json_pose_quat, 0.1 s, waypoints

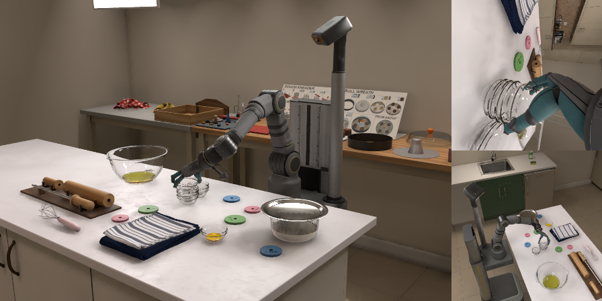R 470 -142 79, -34 -60 -73, 87 -49 0, 75, tips 14 -9 104, 19 81 106, 2 78 105. Base. Camera 1689 1072 614, -74 -63 -24, -64 77 -2
{"arm": {"position": [0.470, -0.142, 0.079], "rotation": [0.187, 0.803, 0.468, -0.318], "gripper": 0.075, "thumb": [0.014, -0.009, 0.104], "index": [0.019, 0.081, 0.106], "middle": [0.002, 0.078, 0.105]}, "base": [0.000, 0.000, 0.000]}

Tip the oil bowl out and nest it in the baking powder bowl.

{"arm": {"position": [0.470, -0.142, 0.070], "rotation": [0.187, 0.803, 0.469, -0.317], "gripper": 0.059, "thumb": [0.014, 0.000, 0.105], "middle": [0.003, 0.069, 0.104]}, "base": [0.000, 0.001, 0.000]}
